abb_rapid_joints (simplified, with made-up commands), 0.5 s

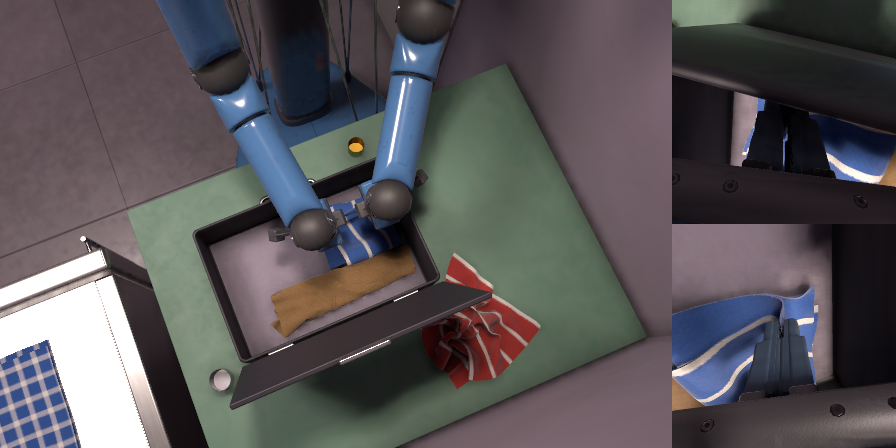R joints -9 4 74 15 -88 -82, 389 -110 51, -22 22 -95, -97 -2 22, 3. L joints -32 15 60 7 -87 -58, 389 -11 52, -23 1 -97, 97 2 -23, 10. Torso joints 844. Base. Camera 674 -210 1339, -21 8 -97, 37 93 0
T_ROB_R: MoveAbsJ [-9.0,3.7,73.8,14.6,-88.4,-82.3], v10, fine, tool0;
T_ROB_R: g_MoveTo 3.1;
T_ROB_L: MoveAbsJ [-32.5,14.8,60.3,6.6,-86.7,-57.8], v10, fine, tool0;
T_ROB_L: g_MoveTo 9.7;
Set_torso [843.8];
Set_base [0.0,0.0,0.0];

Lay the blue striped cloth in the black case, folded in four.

T_ROB_R: MoveAbsJ [-9.0,4.3,71.5,14.8,-88.3,-82.4], v20, fine, tool0;
T_ROB_R: g_MoveTo 0.0;
T_ROB_L: MoveAbsJ [-32.5,15.5,57.6,7.5,-86.1,-58.1], v30, fine, tool0;
T_ROB_L: g_MoveTo 5.2;
Set_base [-0.1,0.0,0.0];
